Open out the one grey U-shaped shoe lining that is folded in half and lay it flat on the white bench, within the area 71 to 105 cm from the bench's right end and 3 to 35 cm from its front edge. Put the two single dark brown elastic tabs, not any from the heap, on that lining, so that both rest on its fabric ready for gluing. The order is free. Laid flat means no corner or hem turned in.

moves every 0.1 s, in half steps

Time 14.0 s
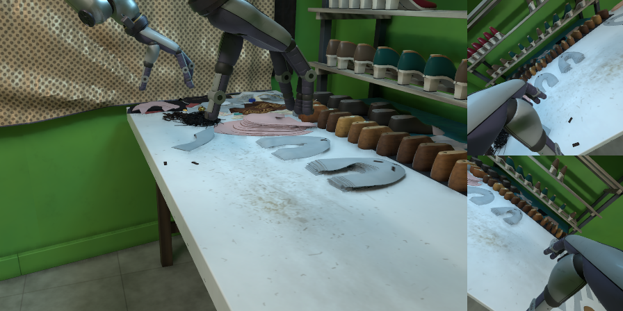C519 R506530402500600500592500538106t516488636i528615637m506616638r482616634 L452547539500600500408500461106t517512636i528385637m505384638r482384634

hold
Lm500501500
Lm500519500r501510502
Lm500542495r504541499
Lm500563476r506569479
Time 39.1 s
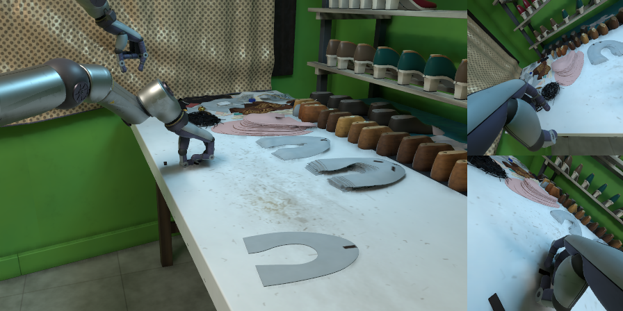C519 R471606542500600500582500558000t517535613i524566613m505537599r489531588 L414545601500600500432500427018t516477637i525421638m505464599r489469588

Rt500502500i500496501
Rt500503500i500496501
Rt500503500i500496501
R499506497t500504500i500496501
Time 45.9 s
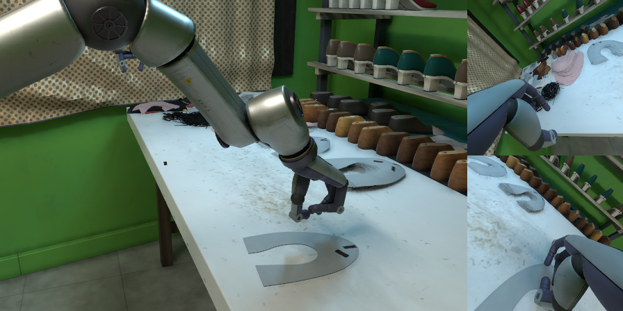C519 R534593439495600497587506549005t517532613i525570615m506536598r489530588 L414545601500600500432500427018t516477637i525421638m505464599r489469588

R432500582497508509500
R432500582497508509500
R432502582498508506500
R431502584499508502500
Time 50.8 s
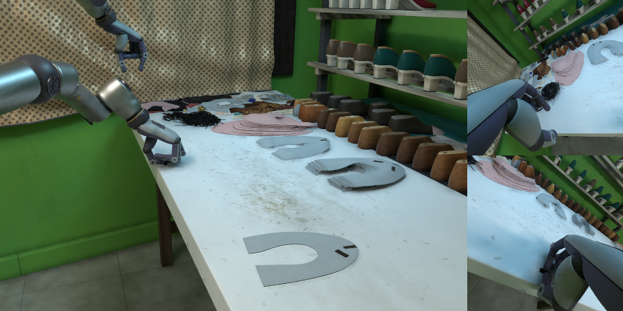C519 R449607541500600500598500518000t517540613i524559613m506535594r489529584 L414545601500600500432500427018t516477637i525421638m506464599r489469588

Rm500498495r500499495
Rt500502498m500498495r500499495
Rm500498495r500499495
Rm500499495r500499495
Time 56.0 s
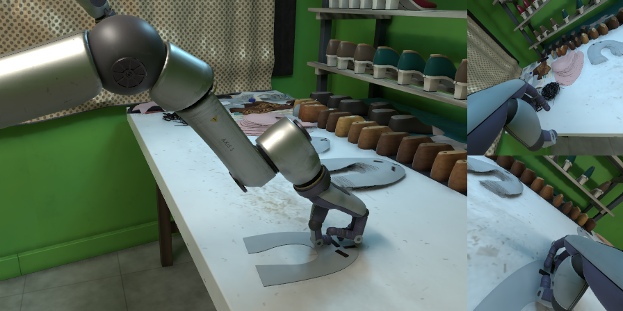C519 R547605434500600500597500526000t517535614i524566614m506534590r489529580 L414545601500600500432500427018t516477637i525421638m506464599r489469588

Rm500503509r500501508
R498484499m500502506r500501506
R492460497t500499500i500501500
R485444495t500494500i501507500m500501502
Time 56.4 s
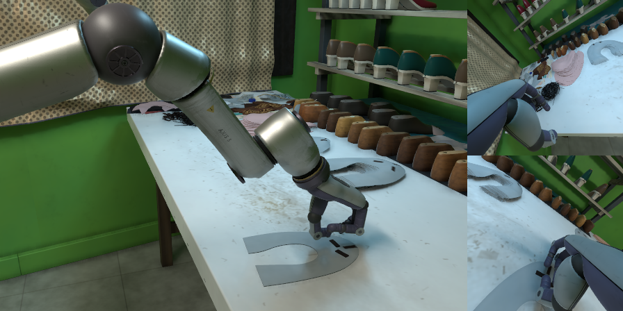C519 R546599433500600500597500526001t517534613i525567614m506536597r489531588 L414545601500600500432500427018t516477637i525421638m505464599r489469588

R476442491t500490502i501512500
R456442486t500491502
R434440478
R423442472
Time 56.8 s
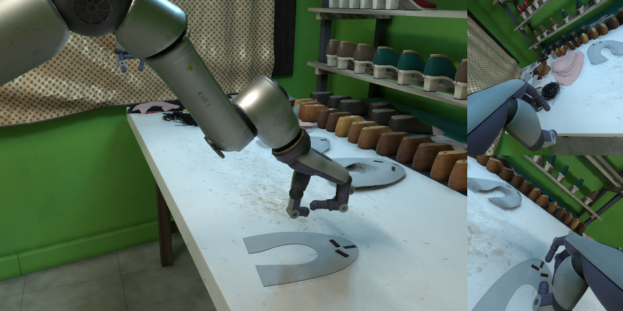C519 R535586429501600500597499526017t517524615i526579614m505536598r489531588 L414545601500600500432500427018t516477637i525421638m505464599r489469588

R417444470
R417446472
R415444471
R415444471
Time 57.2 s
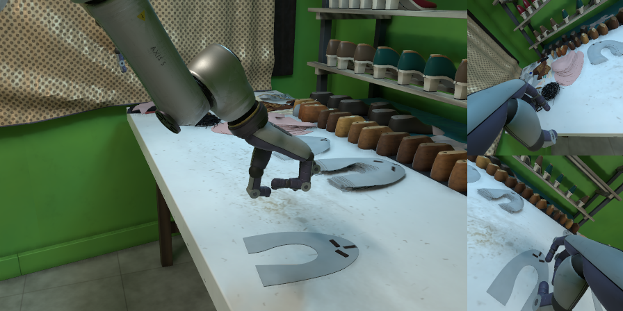C519 R517574423501600500597499526017t517524615i526579614m506536598r489531588 L414545601500600500432500427018t516477637i525421638m506464599r489469588

R417446472
R442464479
R476486491
hold
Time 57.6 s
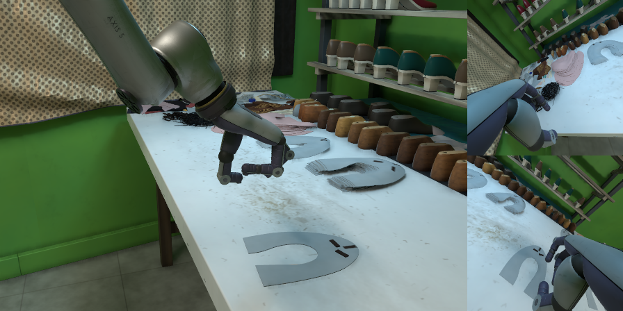C519 R507567419500600500597500526017t517524615i526579614m505536598r489531588 L414545601500600500432500427018t516477637i525421638m505464599r489469588

hold
hold
hold
hold
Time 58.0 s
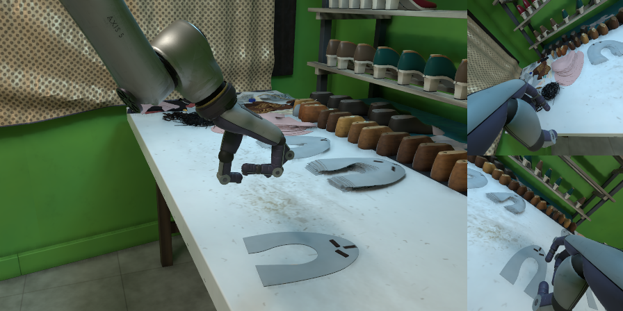C519 R507568419500600500597500526017t517524615i526579614m505536598r489531588 L414545601500600500432500427018t516477637i525421638m505464599r489469588

hold
hold
hold
hold
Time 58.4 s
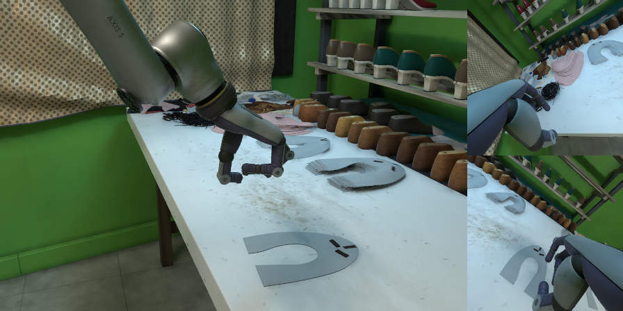C519 R507568419500600500597500526017t517524615i526579614m506536598r489531588 L414545601500600500432500427018t516477637i525421638m506464599r489469588

hold
hold
hold
hold
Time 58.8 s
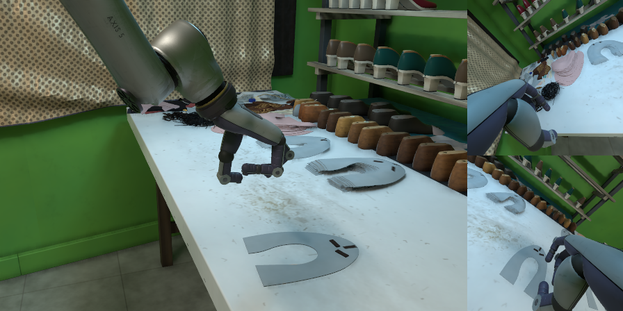C519 R507568419500600500597500526017t517524615i526579614m506536598r489531588 L414545601500600500432500427018t516477637i525421638m505464599r489469588

done
